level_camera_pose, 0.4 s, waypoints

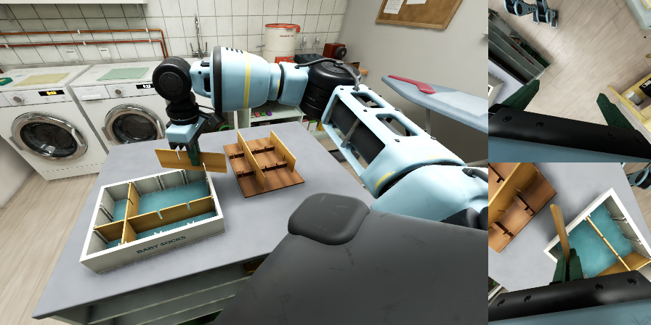R -129 323 382, 3 100 -1, -17 -1 -99, 3. L -433 177 -201, 0 100 0, -69 0 -72, 110. Base. Head -46 41. Camera 468, 0 65 76, 100 0 0
R468581346503600499483499401003 L392544200500600500431500428110 B500500500 E500500

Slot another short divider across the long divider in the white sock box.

R457581336504600497442500419000
